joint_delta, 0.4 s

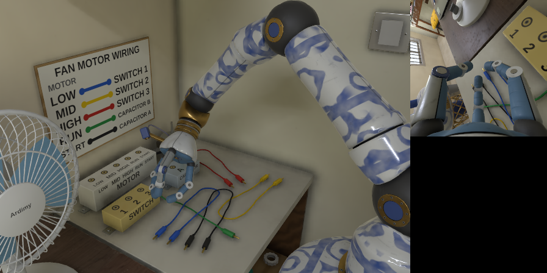R joints 24 48 6 88 41 76 37, 530 19 101, -10 77 -63, 17 -61 -77, 25, tips 0 -21 146, 18 10 146, -18 10 146. Torso joints 525. Base. Camera 74 531 586, 49 -75 -45, -83 -55 0

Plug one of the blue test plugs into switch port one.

R500584504481516483491499t500501500i500500500m500499500 B500500500
